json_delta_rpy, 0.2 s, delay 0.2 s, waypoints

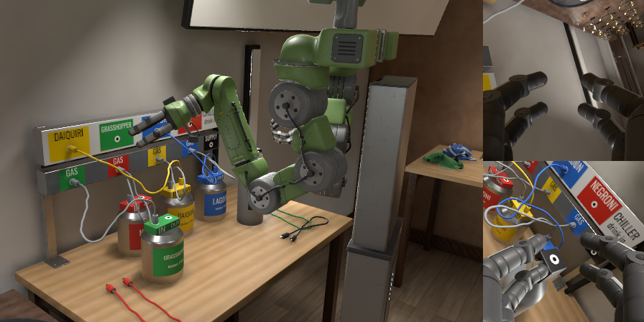R 341 -351 395, 90 34 -26, 42 -64 64, 34, tips 18 -25 147, 18 25 146, -18 25 146, -18 -25 146. L 473 313 482, 62 62 -48, -56 78 29, 34, tips 18 25 147, 18 -25 147, -18 -25 147, -18 24 147. Base. Camera -250 1236 767, 40 -87 -28, -90 -43 4

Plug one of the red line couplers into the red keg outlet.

{"right": {"position": {"x": -0.9, "y": 1.8, "z": 0.0}, "thumb": {"thumb_x": 0.0, "thumb_y": -0.1, "thumb_z": 0.0}, "index": {"index_x": 0.0, "index_y": 0.1, "index_z": -0.1}, "middle": {"middle_x": 0.0, "middle_y": 0.1, "middle_z": -0.1}, "ring": {"ring_x": 0.0, "ring_y": -0.1, "ring_z": -0.1}}, "left": {"position": {"x": -0.9, "y": 1.8, "z": 0.0}, "rotation": {"roll": 0.3, "pitch": 0.1, "yaw": 0.2}, "index": {"index_x": 0.0, "index_y": -0.1, "index_z": 0.0}, "middle": {"middle_x": 0.0, "middle_y": 0.7, "middle_z": 0.8}, "ring": {"ring_x": 0.0, "ring_y": 0.1, "ring_z": -0.1}}, "base": {"forward": -3.4, "left": 105.2, "turn_left": 0.0}}
